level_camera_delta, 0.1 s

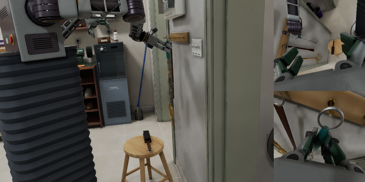R 194 101 1448, 86 50 4, 5 -1 -100, 22. L -236 -47 1546, 56 66 -50, -83 39 -41, 112. Camera 1210, -2 25 97, 100 9 0

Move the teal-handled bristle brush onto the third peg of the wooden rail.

R502500499500500500478 L500500500500500500500
